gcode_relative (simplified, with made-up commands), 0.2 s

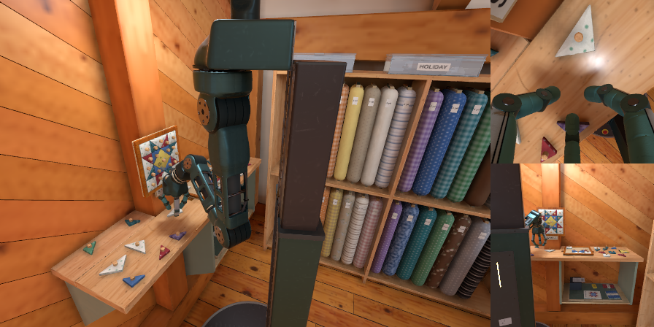R 322 -184 76, 16 -11 -98, -98 6 -17, 35, tips 0 -26 153, 22 13 153, -22 13 152. Base. Camera -25 555 635, 8 -90 -42, -100 -10 1

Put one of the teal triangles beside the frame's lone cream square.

G91 G1 X18.1 Y42.5 Z-0.6 A-2.6 B0.0 C1.4 S34.6
